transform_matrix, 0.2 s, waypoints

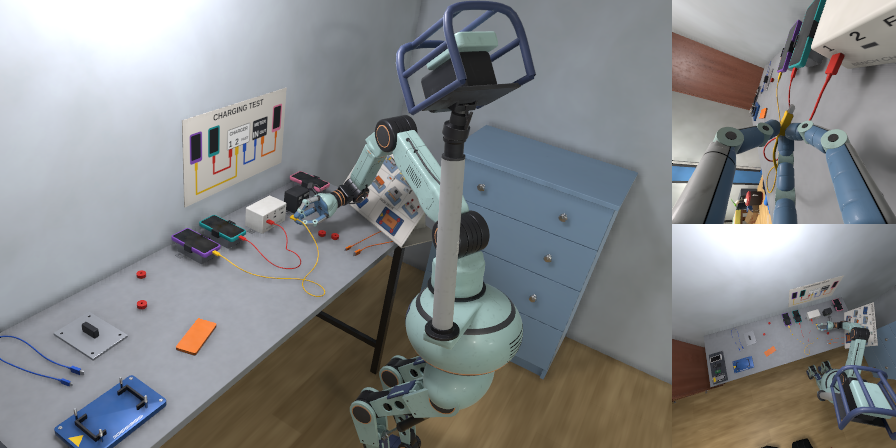R 511 3 92, 29 93 -22, -18 -17 -97, 3, tips 0 -12 146, 6 6 144, -5 6 145. Base. Camera -422 1357 1072, 43 -74 -51, -82 -56 11
matrix: 0.938 -0.182 0.294 0.511 -0.324 -0.168 0.931 0.003 -0.120 -0.969 -0.216 0.092; gripper: 0.003; thumb: 0.000 -0.012 0.146; index: 0.006 0.006 0.144; middle: -0.005 0.006 0.145
base: 0.000 0.000 0.000

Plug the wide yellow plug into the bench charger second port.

matrix: 0.905 -0.099 0.413 0.531 -0.419 -0.046 0.907 -0.012 -0.070 -0.994 -0.083 0.079; gripper: 0.009; thumb: 0.000 0.007 0.136; index: -0.012 -0.006 0.130; middle: 0.015 -0.009 0.129
